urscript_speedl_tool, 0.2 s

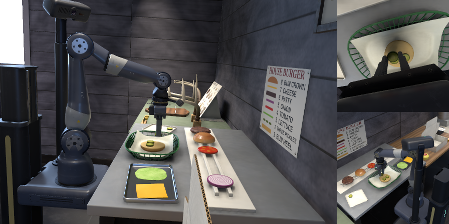R -21 319 1152, 0 100 0, 6 0 -100, 31. Base. Camera 391, 1 19 98, 100 -6 0

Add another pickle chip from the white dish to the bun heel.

speedl(in_tool([0.002, 0.065, 0.036, 0.00, 0.00, 0.23]), a=5)
rq_move(195)
set_base([0.000, 0.000, 0.00])
